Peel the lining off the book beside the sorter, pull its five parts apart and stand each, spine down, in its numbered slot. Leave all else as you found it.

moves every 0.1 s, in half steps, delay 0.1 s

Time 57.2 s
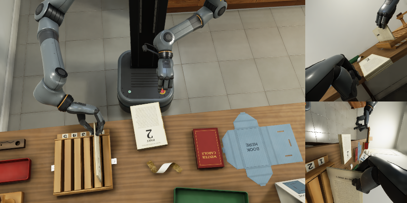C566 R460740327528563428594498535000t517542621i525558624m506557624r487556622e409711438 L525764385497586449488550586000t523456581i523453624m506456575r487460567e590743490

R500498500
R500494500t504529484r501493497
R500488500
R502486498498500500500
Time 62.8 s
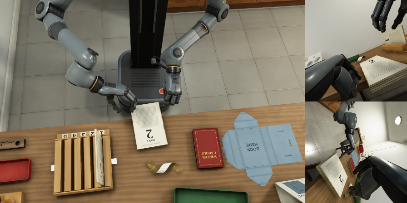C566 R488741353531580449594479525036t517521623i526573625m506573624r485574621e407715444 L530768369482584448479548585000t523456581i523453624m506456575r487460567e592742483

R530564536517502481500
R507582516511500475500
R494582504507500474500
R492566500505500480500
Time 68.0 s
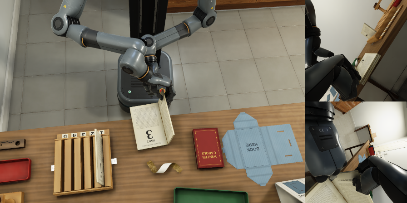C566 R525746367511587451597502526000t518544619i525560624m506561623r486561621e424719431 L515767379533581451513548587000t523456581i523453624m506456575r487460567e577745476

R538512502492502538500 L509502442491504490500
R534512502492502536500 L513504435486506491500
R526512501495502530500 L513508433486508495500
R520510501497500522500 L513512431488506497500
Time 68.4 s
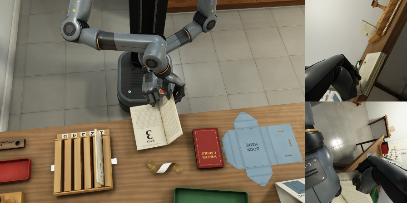C566 R532747368489584447593528524000t518545620i525561624m506561624r486562621e436715422 L517767367538574444519553583000t523456581i523453624m506456575r487460567e576744468

R512508501497500516500 L513514433494504500500e506484454
R504506500498502510500 L508518456498502500500
R500504498 L503522486
R498504498500500500500 L500522502
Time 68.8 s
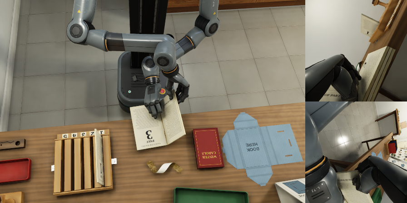C566 R535748368480581445590538523000t518545620i525561624m506561624r486561621e442712419 L520771355537571440522556580000t523456581i523453624m506456575r487460567e577741460

R498504496 L502522506
R498504494 L504528504
R500502490 L504534502
R501500486 L502536500i500505498
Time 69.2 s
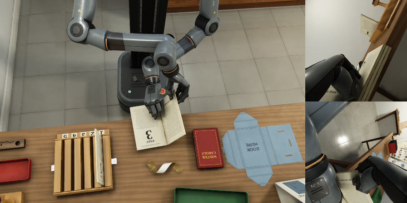C566 R535748368480581445590537523000t518545620i525561624m506561624r486561621e443712419 L520772356536570439522558579000t523456581i524449625m506456575r487460567e577741460

R503498484t504521488i498479491m500490496r500497499 L502536498
R505496480
R505494476 Li499511496
R507492474502500500500 Li499514495
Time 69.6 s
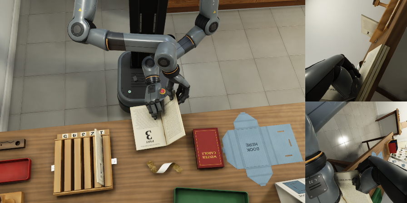C566 R535748367480581446590538524000t519545620i525561624m506561624r486561621e444712418 L520772357536570438521559578000t523456581i524444626m506456575r487460567e577741461

R507490476504502500500 Li499516495
R509488478506504500500 Li499517494
R509486480508504500500i498479490r500499500 Li498519493
R509482484508504498500
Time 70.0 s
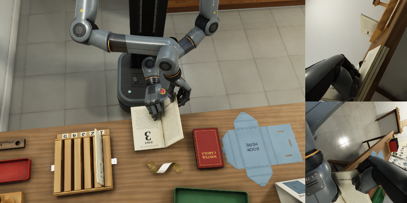C566 R536748364478583450589538524000t521544620i525561624m506560624r486560620e446710417 L520772356536569438521559578000t523456581i524444626m506456575r487460567e577741460

R510476490508504498500t501524488i498477490m500490496r500500501
R508482500508504500500
R508482506506502500500 Li499517494
R507482512504502500500t503525486r500497499 Li499517493
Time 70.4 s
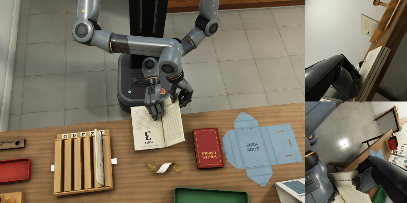C566 R537745363476586455590537523000t519544621i525560624m506560624r486561622e449708415 L520772356536569438521559578000t523456581i524448625m506456575r487460567e577741460

R507482514504502500500 Li499518493
R507484512 Li498519492
R506486508 Li498520491
hold
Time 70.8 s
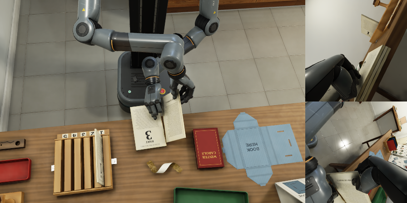C566 R538741366475587457590537523000t518543621i525559624m506560624r486560622e450707414 L520772356536569438521559578000t523456581i524448625m506456575r487460567e577741460

R500500496 Li498522490
hold
hold
R500502494 Li498522490
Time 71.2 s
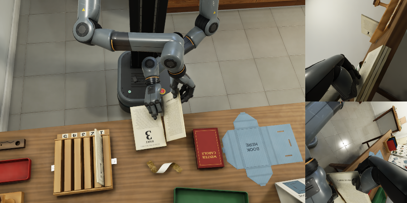C566 R538741367475587457590537523000t518543621i525559624m506560624r486561622e450707414 L520772356536569438521559578000t523456581i524449625m506456575r487460567e577741460

Rt504526485r500498500
R494490496498498496500 L502522504i498522489
R484466501495496488500 L500498504i498522489
R468444504489496479500 L497482514508500500500i498523488
R456426506485496473500 L496476532508500506500i499519489
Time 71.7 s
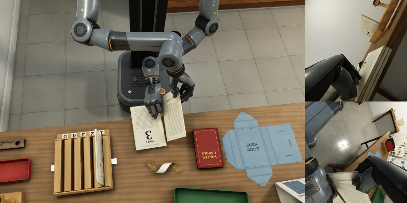C566 R537738366480587455591534524000t518543621i525559624m506560624r486561622e447707415 L520771356536571439521558579000t523456581i523455623m506456575r487460567e577742461

R448420507483494471500 L496474548507498512500i499510494
R444424503483494469500 L497482558509496514500i500498502
R438436495485494471500 L499490562509496516500i501493504
R433446483487494473500 L499492562509496516500t501498499i500494503
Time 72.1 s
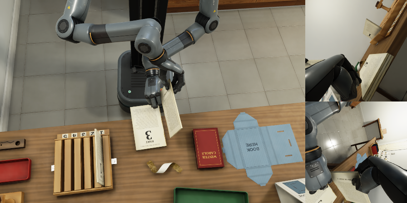C566 R527722367500584445596516524000t519543621i525559624m506559624r486560622e431709421 L519766365531577444516554583000t523458581i523462620m506456575r487460567e578743468

R427460468489496479500t503526486r501493497 L499492558509496518500i500498501e514506545
R420476450491498486500 L503492554507496520500i500498501
R417486438494498490500 L514496545505498524500
R413492432496498494500r500497499 L529500529503500530500i500499500
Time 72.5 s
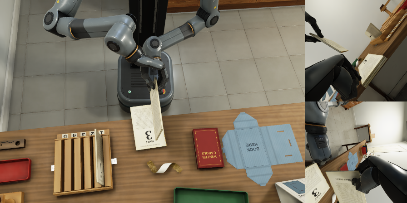C566 R512712360516578439596502527000t519543621i525559624m506559624r487557621e418710429 L518765378521584449507550586000t523457581i523454623m506456575r487460567e581745478

R411492430496498494500 L539502518500500534500
R413492430494500494500 L541504514498500536500
R413492430494500494500 L534502510499500528500i500499500
R411492430496500494500 L518502507499500514500
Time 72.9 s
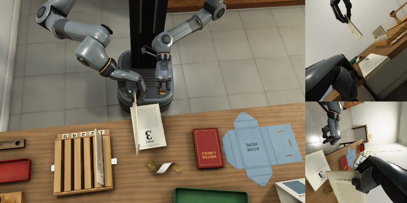C566 R494711345521575437596497528000t519543621i525559624m506558624r487557621e412707431 L525765383500587450495550586000t524457581i523453624m506456575r487460567e589743488

R409492429496500494500
R407496431496500494500
R405502439496500496500 L498500498
R404506449t503526485m500491495r500498500
